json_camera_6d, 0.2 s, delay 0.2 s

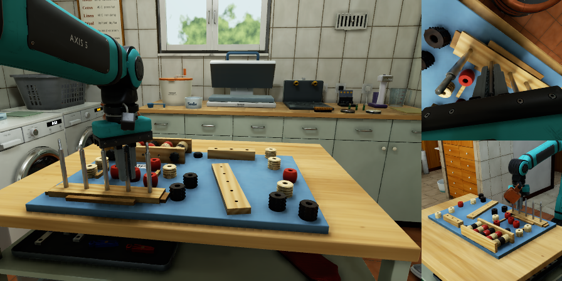R -184 73 583, 0 96 26, -78 16 -60, 9. Camera 1180, 0 -96 -26
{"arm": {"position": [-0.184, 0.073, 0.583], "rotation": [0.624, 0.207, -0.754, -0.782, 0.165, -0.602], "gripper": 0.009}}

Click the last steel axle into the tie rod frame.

{"arm": {"position": [-0.183, 0.073, 0.584], "rotation": [0.624, 0.210, -0.753, -0.781, 0.162, -0.603], "gripper": 0.049}}
